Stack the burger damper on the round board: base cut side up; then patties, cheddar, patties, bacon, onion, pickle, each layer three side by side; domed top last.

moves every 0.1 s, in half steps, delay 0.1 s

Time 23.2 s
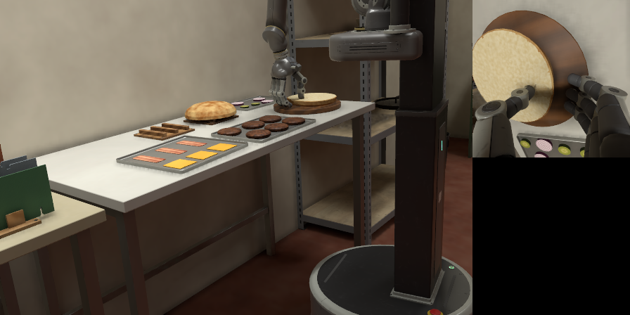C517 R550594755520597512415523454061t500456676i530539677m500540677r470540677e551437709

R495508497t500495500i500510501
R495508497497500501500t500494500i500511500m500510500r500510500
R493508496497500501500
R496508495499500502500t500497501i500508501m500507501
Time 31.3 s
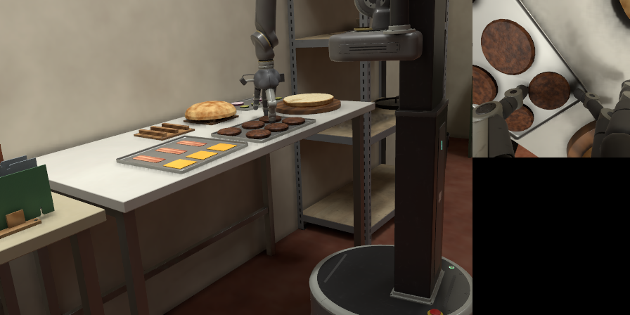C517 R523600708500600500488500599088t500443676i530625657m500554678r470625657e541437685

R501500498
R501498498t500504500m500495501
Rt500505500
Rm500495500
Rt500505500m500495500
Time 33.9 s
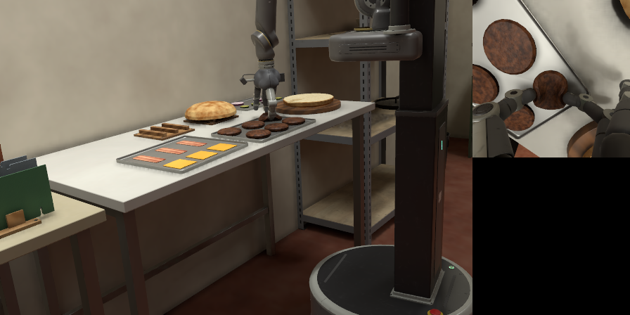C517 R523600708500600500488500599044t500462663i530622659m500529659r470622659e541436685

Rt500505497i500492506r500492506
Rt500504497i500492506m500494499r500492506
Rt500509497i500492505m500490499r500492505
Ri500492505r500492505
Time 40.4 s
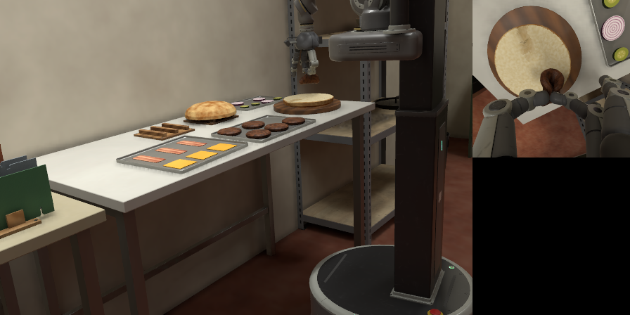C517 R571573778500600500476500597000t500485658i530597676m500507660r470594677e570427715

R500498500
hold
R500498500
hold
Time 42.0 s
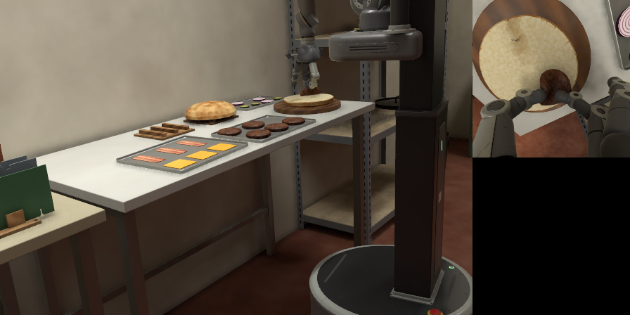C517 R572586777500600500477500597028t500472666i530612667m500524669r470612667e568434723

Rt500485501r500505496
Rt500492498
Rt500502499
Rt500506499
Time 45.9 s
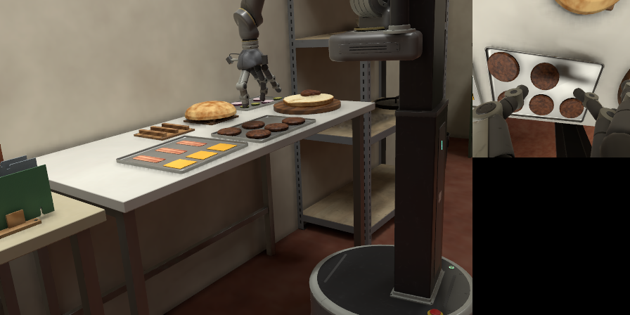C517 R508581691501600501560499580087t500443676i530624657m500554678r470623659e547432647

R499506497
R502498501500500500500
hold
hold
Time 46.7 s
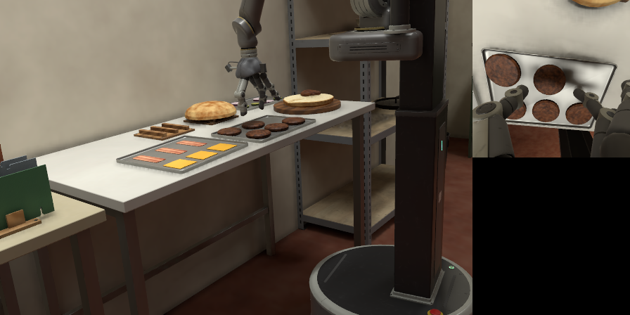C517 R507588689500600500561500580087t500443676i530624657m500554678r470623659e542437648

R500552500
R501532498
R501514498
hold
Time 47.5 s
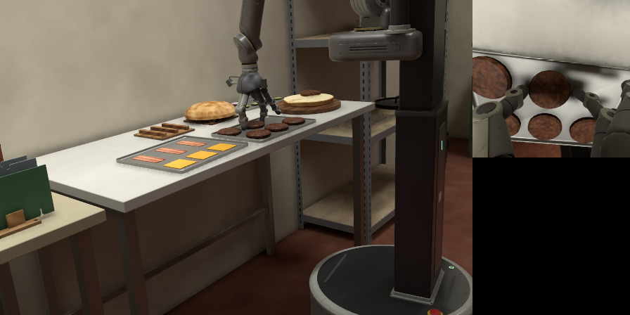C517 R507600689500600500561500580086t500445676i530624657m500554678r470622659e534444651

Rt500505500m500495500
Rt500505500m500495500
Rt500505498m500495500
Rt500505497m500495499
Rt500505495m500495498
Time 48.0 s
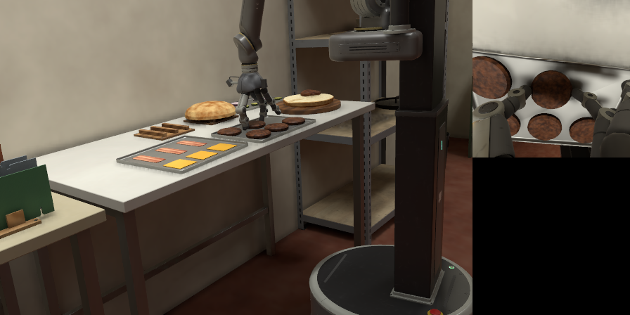C517 R507600689500600500561500580077t500450676i530624657m500550678r470622659e534444651

Rt500506493m500495497
Rt500505493m500493493
Rt500506492m500493492
Rt500505493m500493492
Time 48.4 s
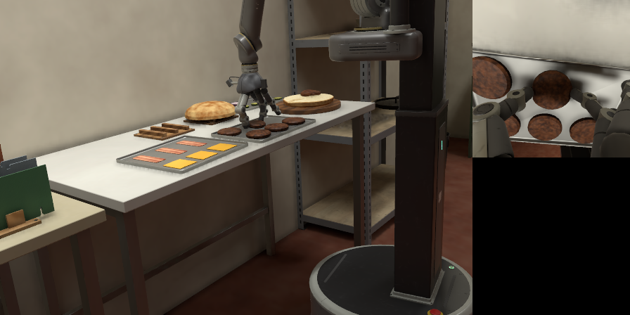C517 R507600689500600500561500580068t500455669i530624657m500546674r470622659e534444652

Rm500493492
Rm500492492
Rt500503498m500492493
Rt500503498m500492496
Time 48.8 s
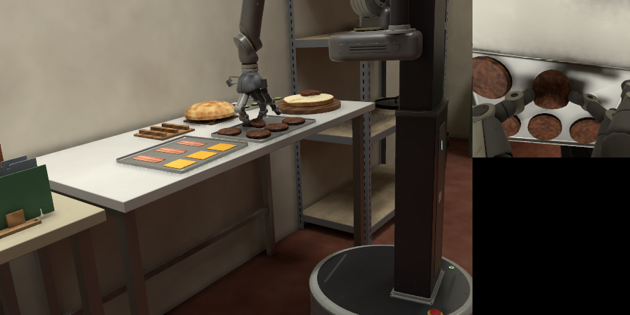C517 R507600689500600500561500580057t500459662i530624657m500540664r470622659e534444652

Rt500503497m500493498
Rt500504497m500494499
Rt500504498m500499500
Rt500505499
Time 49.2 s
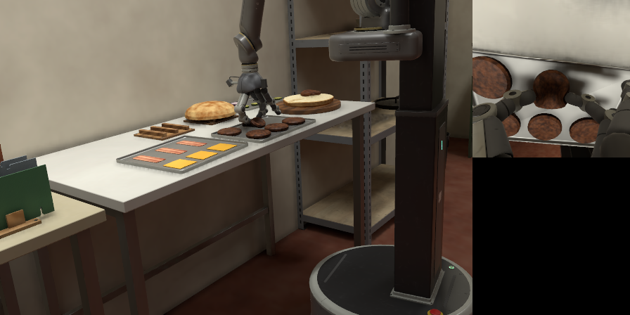C517 R507600689500600500561500580050t500461659i530624657m500534661r470622659e534444652

hold
Rt500504500
hold
Rt500503500
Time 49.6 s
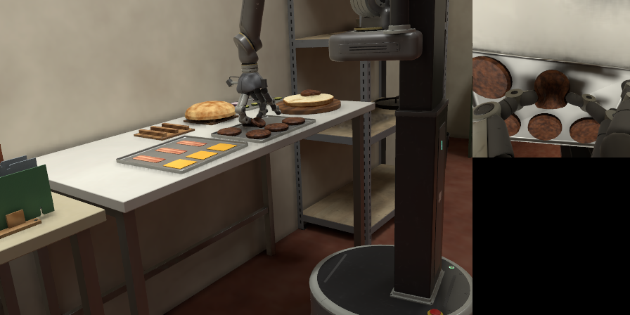C517 R507600689500600500561500580048t500465658i530624657m500536661r470622659e534444652

hold
Rt500500499m500496499
Rt500503499i500498502m500491498r500501499
Rt500505498i500495504m500487496r500497502
Rt500508498i500493506m500485495r500493505
Rt500508498i500492506m500487496r500493506
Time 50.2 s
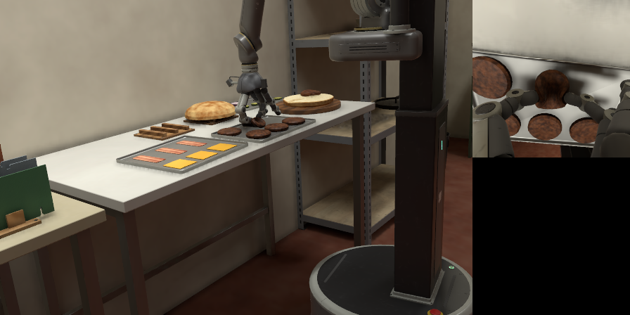C517 R507600689500600500561500580041t500467657i530622658m500531660r470620661e535444652

Rt500507498i500492506r500495503
Rt500506499i500492506m500492499r500498502
R500504500t500506499i500492505r500496502
Rt500506499i500492505m500494499r500493504
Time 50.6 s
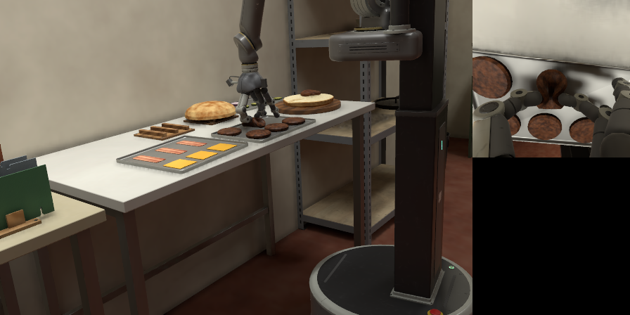C517 R507600689500600500561500580025t500473656i530613666m500521657r470610669e535443652

Rt500506499i500492505m500493499r500493504
R500506500503500499500t500506499i500492504m500493499r500493504
R500508500t500506499i500492504m500493499r500494503
R498508499502500497500t500506499i500493504m500494499
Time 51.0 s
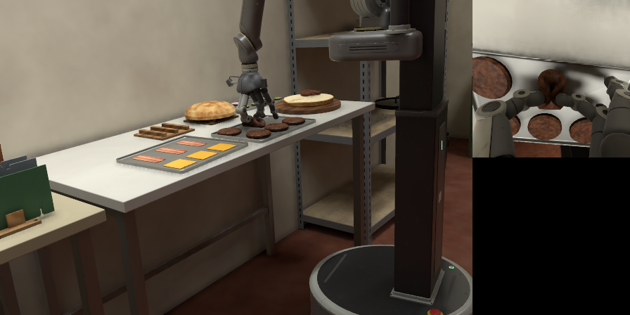C517 R507600689500600500561500579017t500477656i530603672m500517656r470603673e534444651

R500510500502500497500t500506499i500495503m500494499r500496501
R500510500504500498500i500496502r500496501
R502510501504500498500t500505499m500494499r500497501
R502512501504500498500t500505499
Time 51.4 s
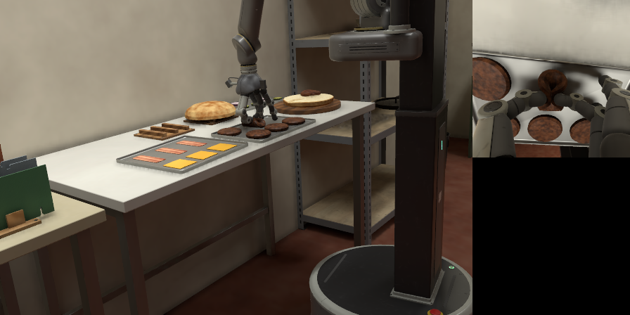C517 R507601689502600502561497579011t500480655i530596676m500515656r470596675e534445648

R500512500504500498500m500494499
R500512500504500498500t500505500
R502512501504500498500
R502512501502500497500m500494500
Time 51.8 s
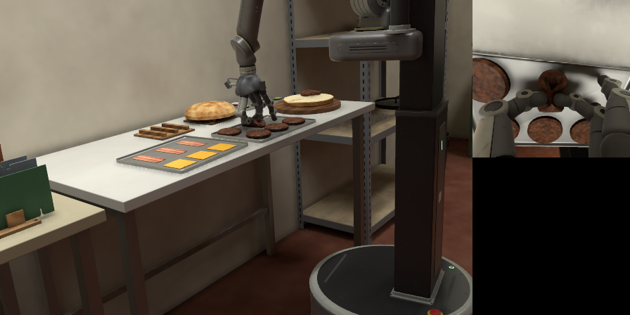C517 R507601689503600505561494579009t500481655i530595676m500514655r470595676e534447645

R502512501
R502512501501500498500
Rt500505500m500493499
R502512501
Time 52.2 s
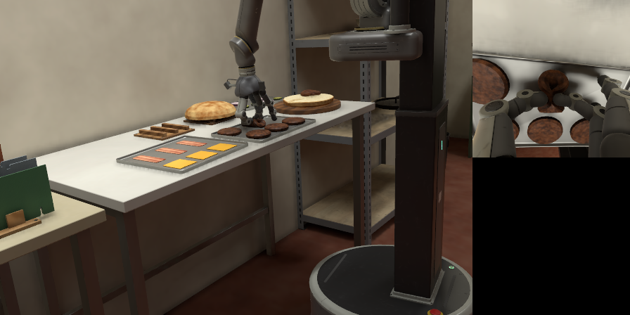C517 R507602689505600506561493579008t500482655i530595676m500513656r470595676e533448643

R502512501501500498500
hold
hold
hold
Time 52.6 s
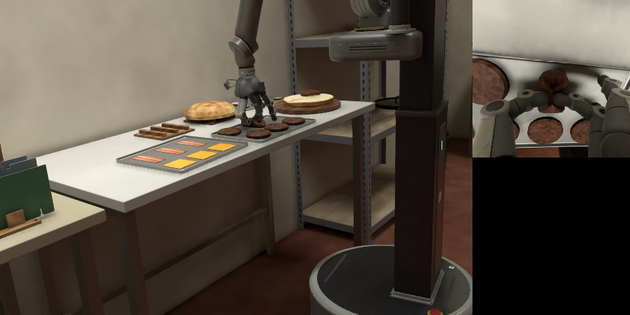C517 R506602688505600506561492579007t500483655i530595676m500513656r470595676e533449642

R503510502
R503506502
R503504502t500505499
R502504504m500493498
R501502503
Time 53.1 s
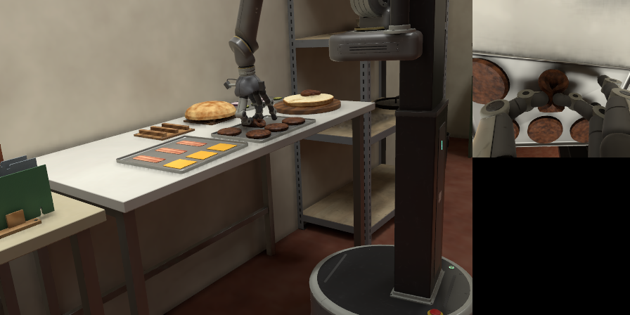C517 R507601689505600506561492579007t500483655i530595676m500513657r470595676e534448642

R502498501
R502496501t500505499m500492498
R502490501499500502500
R502478501494500506500
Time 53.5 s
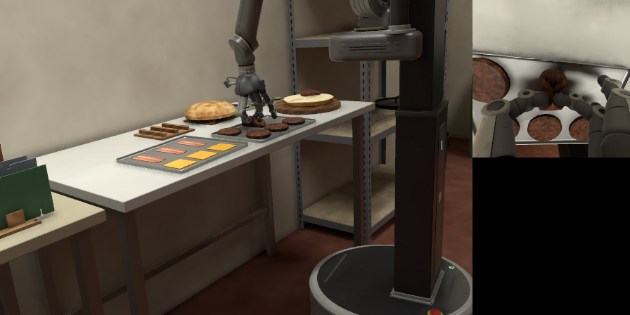C517 R507600689505600507561492579006t500484656i530595676m500513657r470595676e534448642

R502462504489500507500t500506498m500491496
R505438507490498506500
R509422512494496503500t500507497m500490495
R521428528497492501500
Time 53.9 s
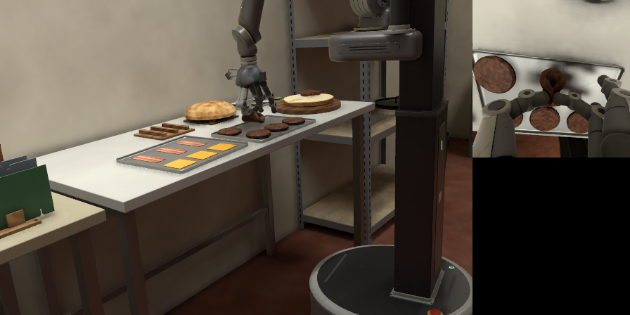C517 R507591690501600501560499580005t500484657i530595676m500512659r470595676e540438648

R535444552500486500500
R548464578500480500500m500490495
R559482589498476499500
R562490593498474499500
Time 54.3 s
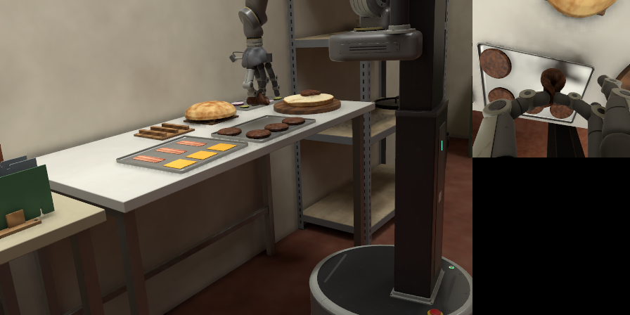C517 R514579700499600500551500586004t500485656i530595676m500512659r470595676e549428656

R562490593501472498500t500506497m500489494
R560488592501474498500e514490564
R561488590500474500500e514492564
R560490592500474500500t500507497e518494566
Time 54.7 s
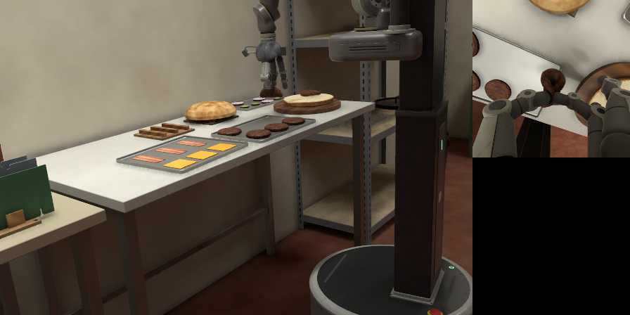C517 R528576721500600499533501594003t500485657i530595676m500512659r470595676e552424673

R562490593501474498500
R562490593501474498500
R560488592502474501500
R559488589502476501500
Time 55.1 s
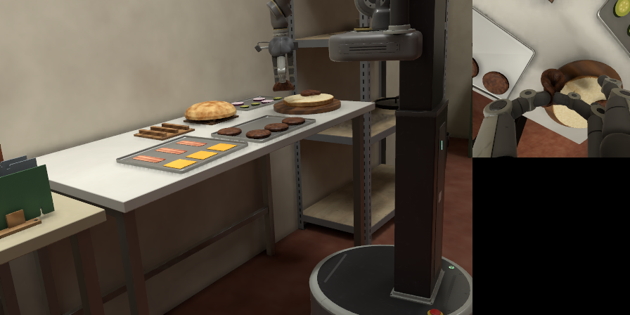C517 R542574741500600499513501599002t500486657i530595676m500512660r470595676e557423688

R554492582501478498500m500489494
R538502559501482498500
R521510535500490500500
R512508516500496500500
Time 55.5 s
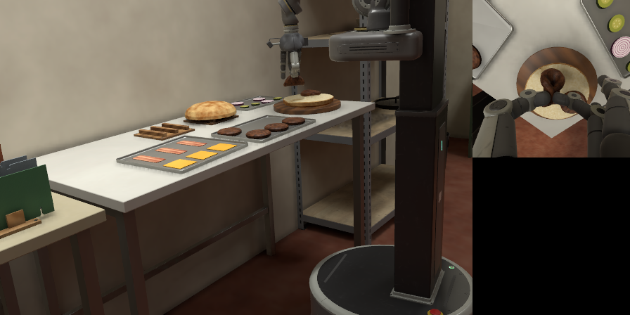C517 R553573759500600499496501600002t500486657i530595676m500512660r470595676e562424700

hold
R499498497503500499500
hold
R500500500
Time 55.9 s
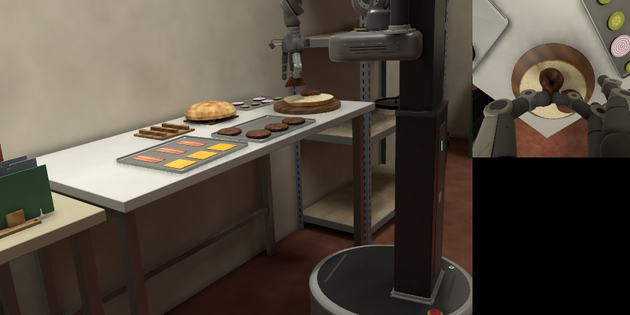C517 R555574761500600500494500600002t500486657i530595676m500511660r470595676e562425702

hold
hold
hold
R500516500
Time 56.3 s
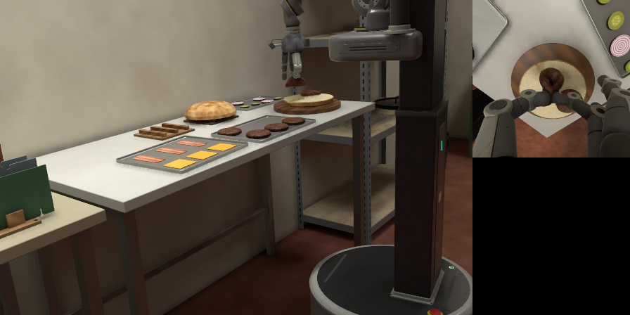C517 R555574761500600500494500600002t500486657i530595676m500511660r470595676e562425702

R500534500
R501546503
R501548503
R501538498
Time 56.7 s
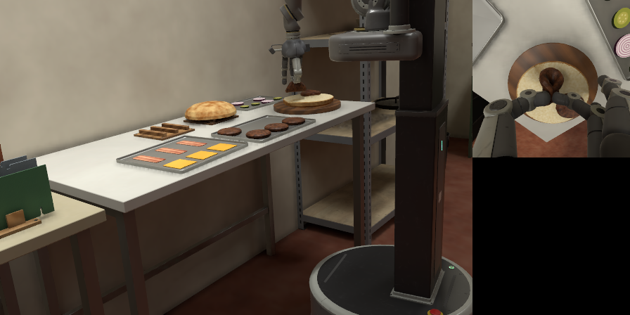C517 R555580761500600500494500600002t500486657i530595676m500511660r470595676e559429706

R501526498t500506497
R500512500t500499503i500508496m500498501r500508497
Rt500483511i500517491m500517510r500517491
R500500500t500471513i500523487m500528512r500521487
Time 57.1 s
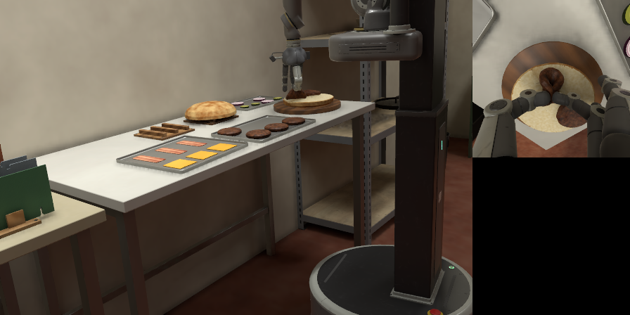C517 R555587761500600500494500600003t500486658i530596675m500512660r470597675e558432711

Rt500472509i500517489m500530510r500516489
Rt500477504i500514489m500524505r500515489
Rt500485500m500516502
Rm500503500
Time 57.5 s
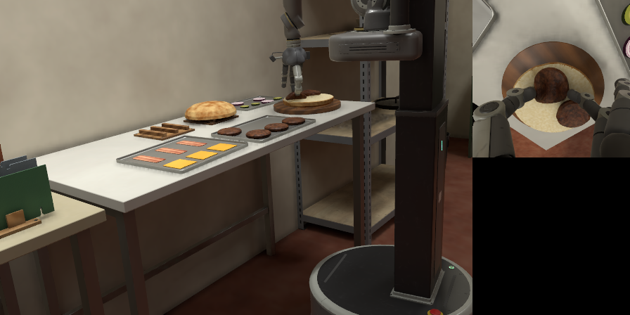C517 R555586761500600500494500600064t500456670i530620661m500544674r470619661e558432711

Rt500500496m500496500
Rt500506499m500494500
Rt500506501m500496500
Rt500504502
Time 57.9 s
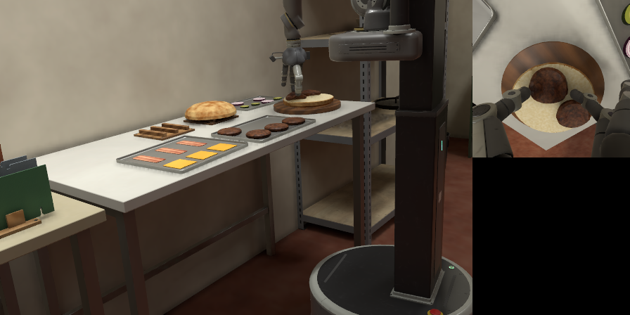C517 R555587761500600500494500600072t500450669i530624657m500546674r470624657e558432711

hold
Rt500501501
hold
hold
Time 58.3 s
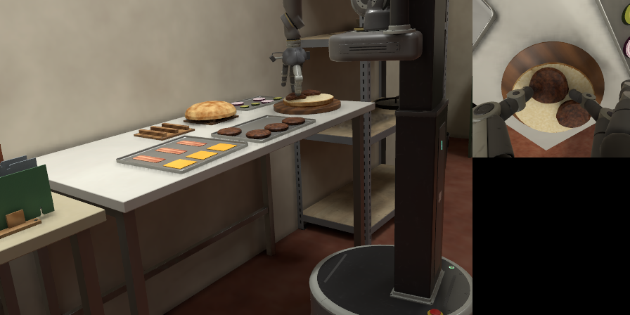C517 R555587761500600500494500600067t500454671i530624657m500544674r470624657e558432711

hold
hold
R501482498
R499462497
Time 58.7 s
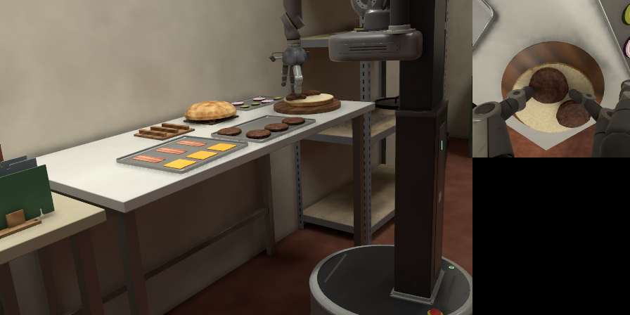C517 R555587761500600500494500600067t500454671i530624657m500544674r470624657e558432711

R501438498
R499426497t500496504m500504504
R496440491500498500500t500489504m500510504
R494464478m500509503
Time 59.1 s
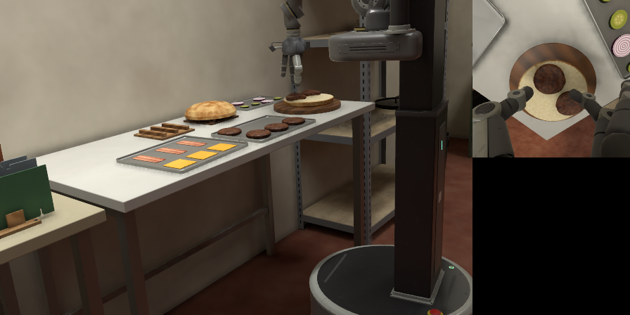C517 R555574760500600500494500600069t500453672i530624657m500545675r470624657e562425703

R484486452498496499500
R477502424498496499500t500497501
R470508404500494500500e496486447
R465510392500492500500
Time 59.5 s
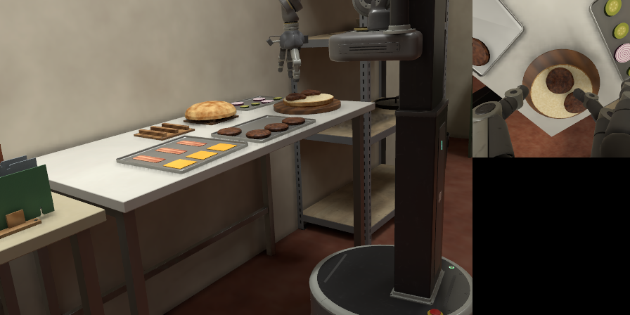C517 R552570750500600500491500600087t500444675i530625657m500554678r470625657e565420694

R463510387500492500500
R464510385498494499500
R465510388498494499500
R465512388499492502500
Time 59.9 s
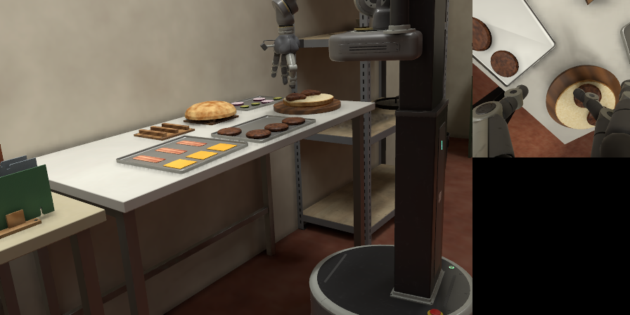C517 R544572725500600500486500599087t500443676i530625657m500554678r470625657e564417681

R463512387499492502500
R465510388498494499500
R465510388498494499500
R465510388499492502500
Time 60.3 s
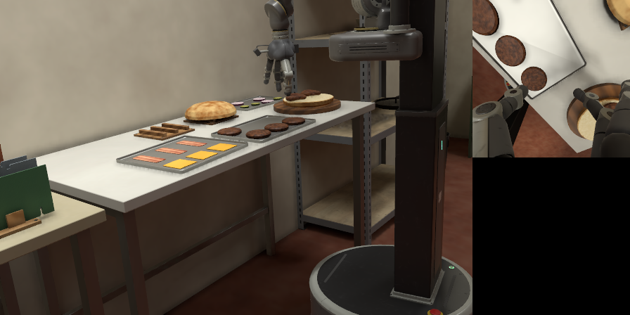C517 R536575700500600501481500598087t500443676i530625657m500554678r470625657e564417668

R467516393499492502500
R471522405497494501500
R479530433497496501500
R487530463
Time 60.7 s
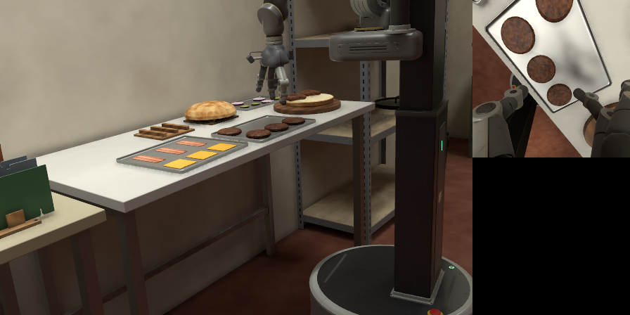C517 R528579677500600501476499597087t500443676i530625657m500554678r470625657e562419655

R495518485
hold
hold
hold
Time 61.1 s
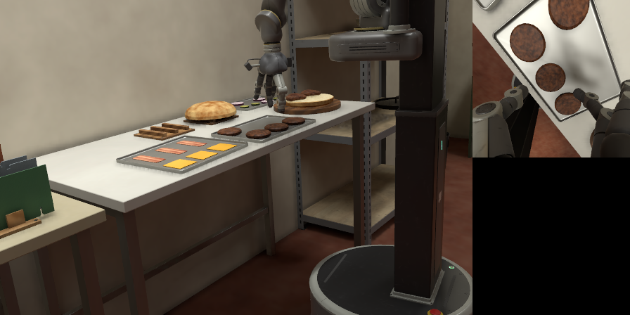C517 R526583672500600500475500597087t500443676i530625657m500554678r470625657e558422654

R497522501
R496546500
R496562500
R497566501500498500500
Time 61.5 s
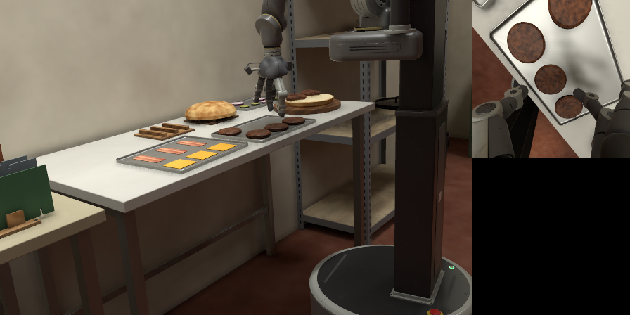C517 R526588672500600500475500597088t500443676i530625657m500554678r470625657e553425656

R500554500
R500534500
R500514500
hold
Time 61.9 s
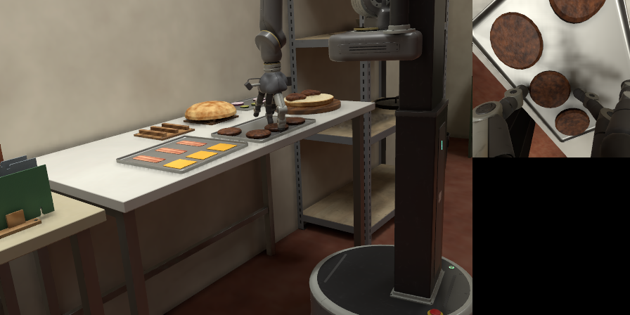C517 R526600672500600500474500597087t500443676i530625657m500554678r470625657e542433664

hold
Rt500504500m500496500
Rt500505500m500495500
Rt500505500m500495500
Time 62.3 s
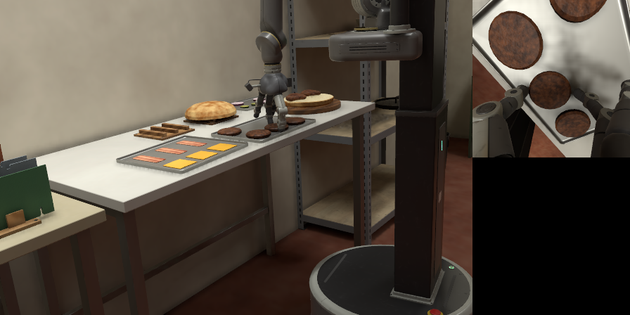C517 R526600672500600500474500597085t500445676i530625657m500553678r470625657e542433665

Rt500505500m500495500
Rt500505500m500495499
Rt500505499m500495497
Rt500505497m500495496
Rt500505496m500494493
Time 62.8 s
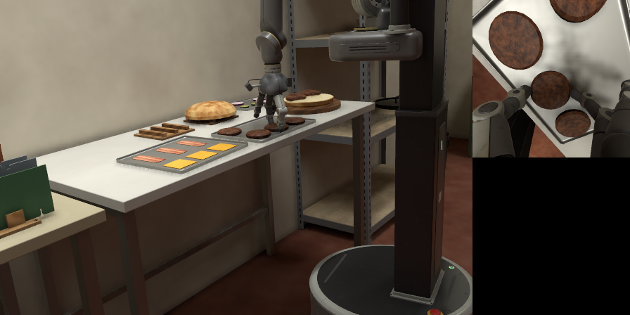C517 R526600672500600500474500597073t500450676i530625657m500546676r470625657e542433665

Rt500506493m500494493
Rt500506493m500494493
Rt500506492m500494492
Rt500506493m500493493
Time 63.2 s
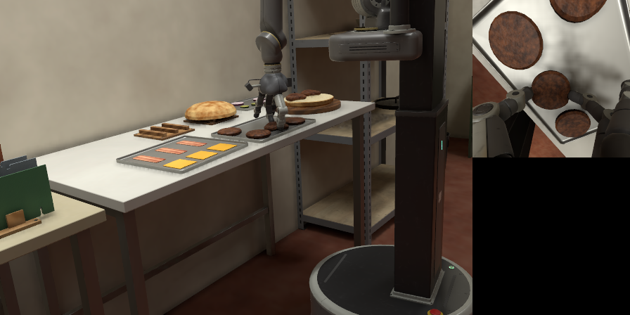C517 R526600672500600500474500597063t500455669i530625657m500541668r470625657e542433665

Rm500493494
Rt500504496m500493496
Rt500503497m500494497
Rt500498504m500494498
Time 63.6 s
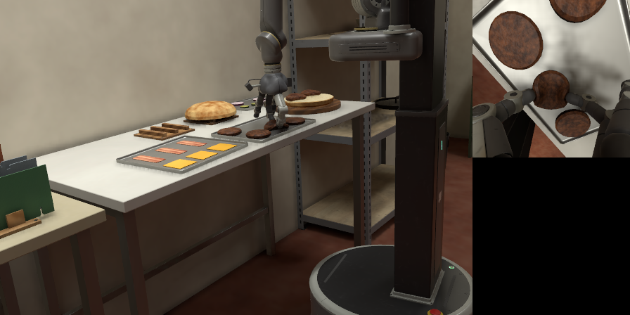C517 R526600672500600500474500597053t500459662i530625657m500536661r470625657e542433665

Rm500495499
Rt500498505
Rm500495500
Rm500495500
